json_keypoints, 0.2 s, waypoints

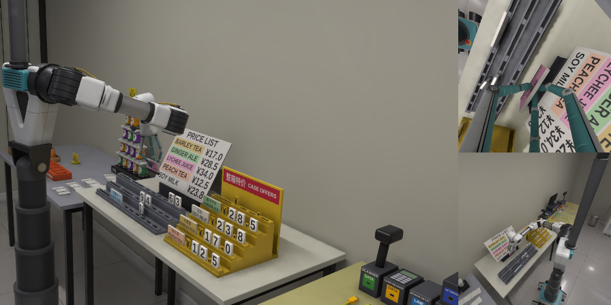R 568 -60 197, 17 -4 -98, 95 -25 18, 3, tips 0 -13 199, 4 3 200, -5 3 199. Base. Camera -898 -1525 774, 79 56 -24, 59 -80 6
{"arm": {"points": [547.6, -54.9, 314.7, 557.4, -56.7, 194.5, 579.3, -62.4, 198.6], "thumb": [0.0, -13.3, 199.0], "index": [3.6, 2.9, 199.6], "middle": [-5.0, 2.9, 199.0]}, "base": [0.0, 0.0, 0.000]}

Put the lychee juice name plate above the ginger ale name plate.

{"arm": {"points": [543.2, -129.8, 323.8, 550.9, -130.9, 203.5, 572.9, -136.6, 207.2], "thumb": [0.0, -3.1, 195.7], "index": [-10.6, -6.0, 193.0], "middle": [7.3, -4.0, 193.4]}, "base": [0.0, -0.1, 0.000]}
